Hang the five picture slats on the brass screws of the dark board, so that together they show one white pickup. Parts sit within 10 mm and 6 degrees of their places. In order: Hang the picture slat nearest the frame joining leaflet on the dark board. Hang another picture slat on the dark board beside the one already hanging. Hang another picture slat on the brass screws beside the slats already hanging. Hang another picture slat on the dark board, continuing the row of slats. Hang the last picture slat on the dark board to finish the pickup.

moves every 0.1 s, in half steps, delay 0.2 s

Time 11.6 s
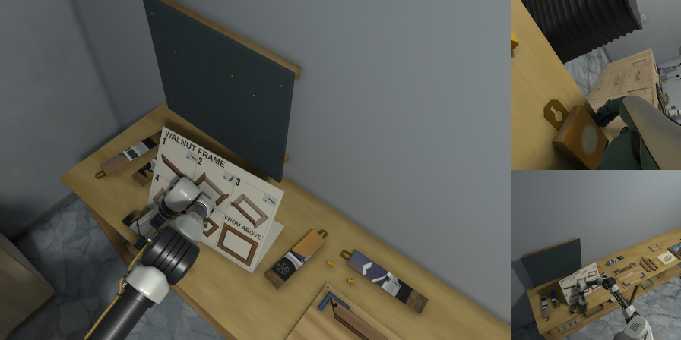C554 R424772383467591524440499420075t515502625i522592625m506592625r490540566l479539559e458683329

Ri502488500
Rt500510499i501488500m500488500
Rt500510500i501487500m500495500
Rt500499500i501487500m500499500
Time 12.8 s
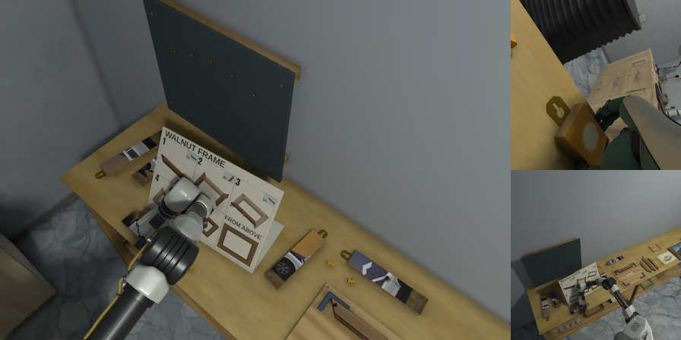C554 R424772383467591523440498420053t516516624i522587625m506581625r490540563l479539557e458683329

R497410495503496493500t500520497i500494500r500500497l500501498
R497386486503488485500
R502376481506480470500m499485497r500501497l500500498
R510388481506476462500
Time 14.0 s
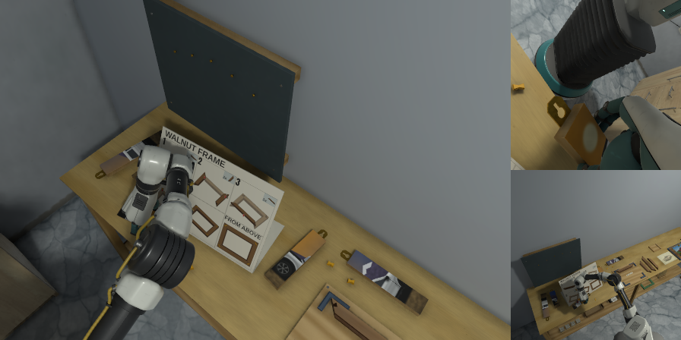C554 R429739380491596526458520411051t516514624i523581625m507580626r490542556l478542551e459664319

hold
R497496497
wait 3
B502499502
B507498507
B515496514
B523494521
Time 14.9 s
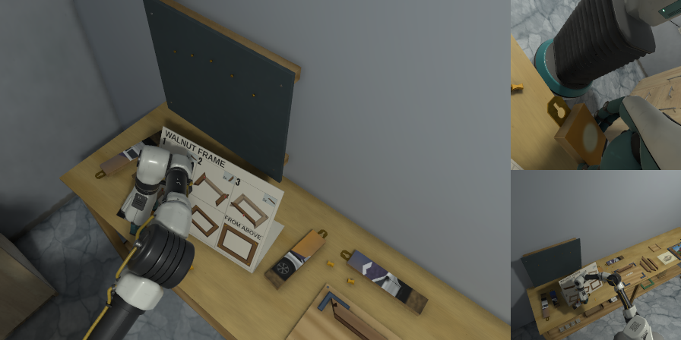C554 R428739380491596526458520411051t516514624i523581625m507580626r490543556l478542551e458664320

B531492527
B537491533
B542489538
B544489541
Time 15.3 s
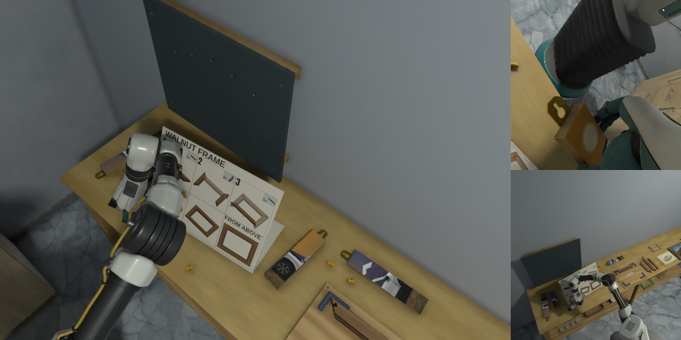C554 R421739389490596526462520410051t516514624i523581625m507580626r490543556l478542551e452664334

B546489543
B546489542
B545489541
B543489540
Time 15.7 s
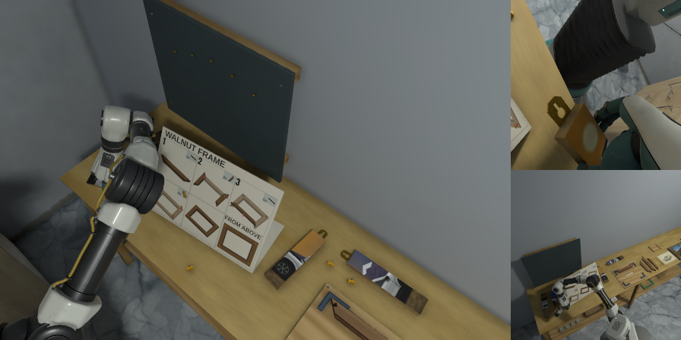C554 R397739416486596524474520405051t516514624i523581625m507580626r490543556l478542551e437664362

B538490536
B534491531
B527493524
B519495517
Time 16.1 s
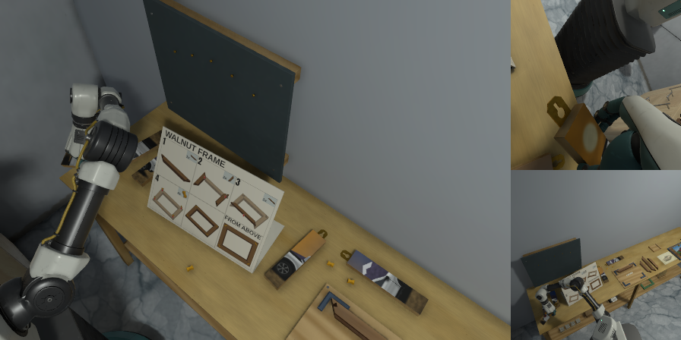C554 R373739436484596522486520403051t516514624i523581625m507580626r490543556l478542551e419663387

B510498510
hold
hold
hold
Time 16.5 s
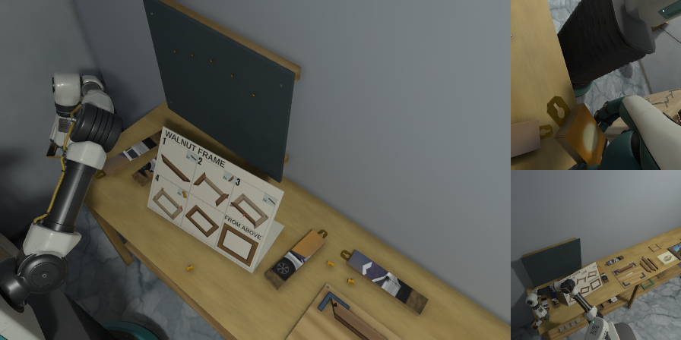C554 R360739445483596521491520402051t516514624i523581625m507580626r490543556l478542551e410663398

hold
hold
hold
hold
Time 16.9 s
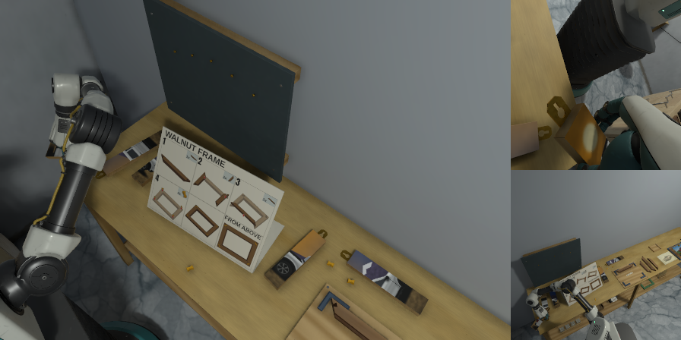C554 R361739444482596521491520402051t516514624i523581625m507580626r490543556l478542551e410664398

R501494496
hold
hold
R524474505506490490500
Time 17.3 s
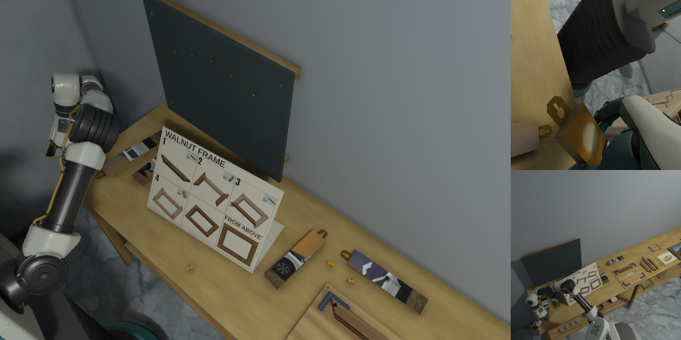C554 R360739444483596521491520402051t516514624i523581625m507580626r490543556l478542551e410664398

R551450516512480479500
R570432532524472470500
R575432545531470464500
R578430555537468461500
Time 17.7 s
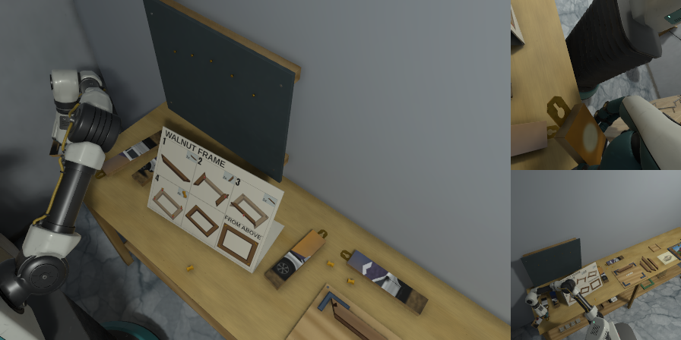C554 R365735446487596524499524403051t516514624i523581625m507580626r490543556l478542551e410662397

R576426555538468459500
R576418555538468457500
R577412551535470453500
R575408545532474452500
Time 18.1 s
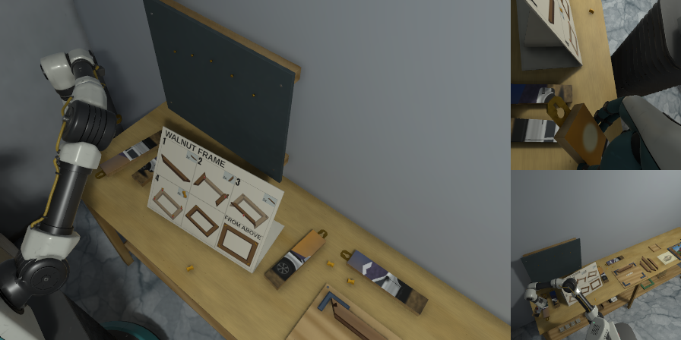C554 R381722458503589545527542414051t516514624i523581625m507580626r490543556l478542551e410655393

R574402539528476451500
R574396529526478449500
R574392519521480446500
R573390505518486441500
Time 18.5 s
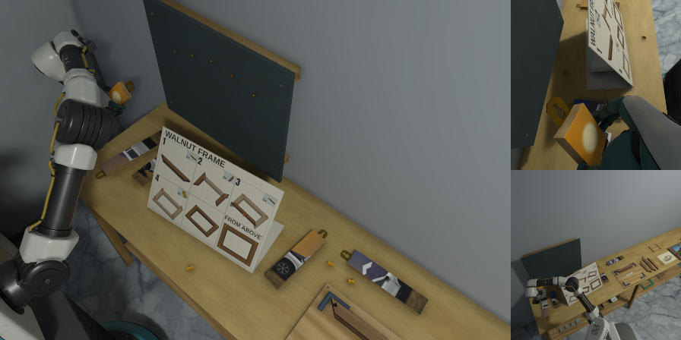C554 R397703468518574565557546432051t516514624i523581625m507580626r490543556l478542551e410649387

R570394491511492440500
R565406467505500439500
R560422446499508441500
R545450435496514452500
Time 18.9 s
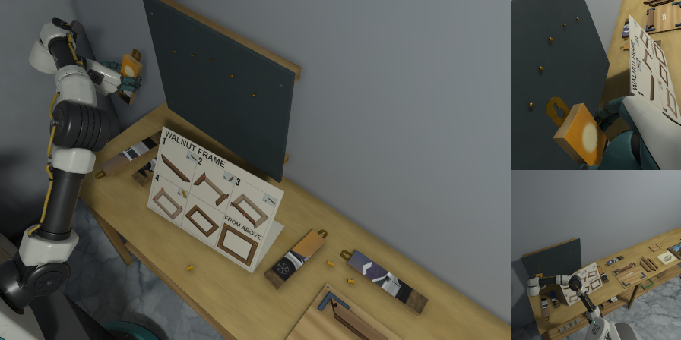C554 R412682471535555576578527444051t516514624i523581625m507580626r490543556l478542551e412644382

R529474438492518465500
R514490460
R504494483498506492500
R499496494500502498500
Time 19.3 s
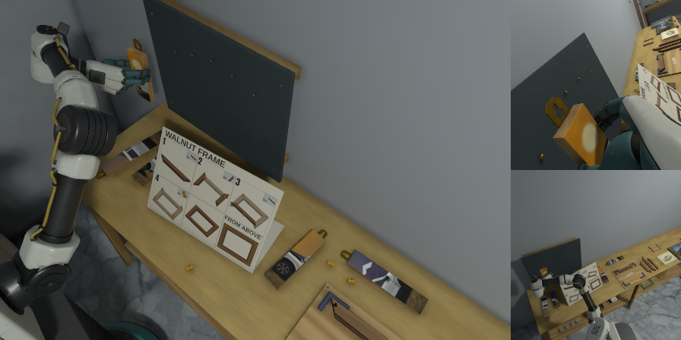C554 R423671460556542571578500438051t516514624i523581625m507579626r490543556l478542551e416643377

Ri499494500
hold
R499496513503494503500
R494496540506482509500
